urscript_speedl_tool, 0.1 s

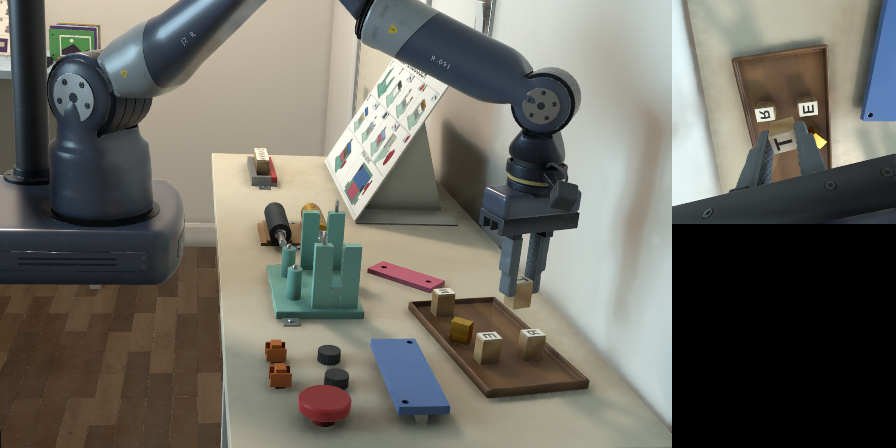R 251 385 971, 0 100 0, -90 0 -44, 25. Base. Camera 490, 2 32 95, 100 -7 0

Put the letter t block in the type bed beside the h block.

speedl(in_tool([-0.250, 0.005, -0.014, 0.00, 0.02, 0.11]), a=5)
rq_move(255)
set_base([0.000, 0.000, 0.00])
